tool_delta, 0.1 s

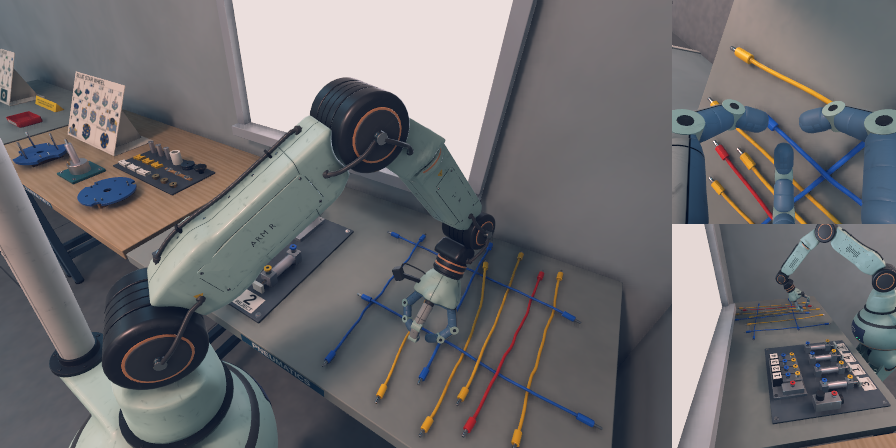R 163 632 445, -36 84 -40, 49 53 69, 30, tips 0 -23 133, 19 12 133, -20 11 133. Base. Camera 693, 0 60 80, 100 1 0

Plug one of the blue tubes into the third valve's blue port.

R470502514499501510499t500500500i500500500m500500500 B500500500
